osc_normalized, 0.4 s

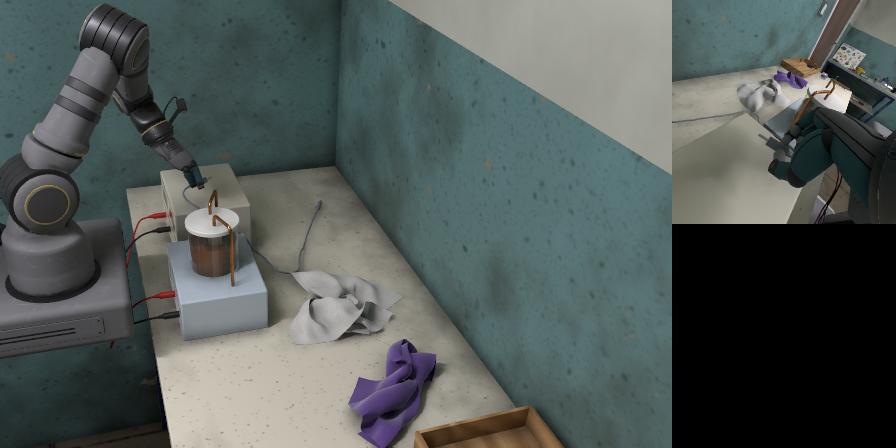R 333 242 161, 36 10 -93, 24 -97 -1, 1, tips 15 29 91, 15 48 92, 5 37 53. Base. Camera 178 -1083 836, 28 82 -50, 95 -30 4

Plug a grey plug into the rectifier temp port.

[-0.267, -0.041, 0.002, 0.002, 0.013, -0.054, 1.00, 0.000, 0.000, 0.000, -0.001, -0.005, -0.007, 0.000, 0.000, 0.000, 0.000, 0.000, 0.000]
